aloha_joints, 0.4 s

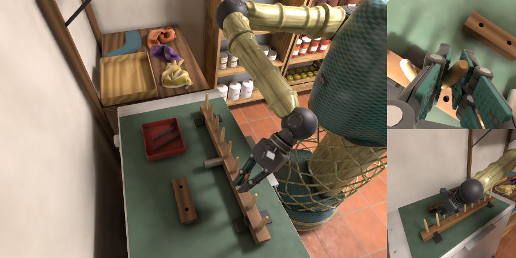R joints 100 -7 83 105 53 74 89, 573 418 134, 58 38 -72, 55 -84 0, 13. Torso joints 606. Camera 712 713 731, 1 -65 -76, -100 0 -1
[1.749, -0.120, 1.440, 1.840, 0.924, 1.283, 1.550, 0.12, 0.606]

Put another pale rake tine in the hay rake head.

[1.743, -0.094, 1.426, 1.891, 0.905, 1.291, 1.577, 0.00, 0.606]
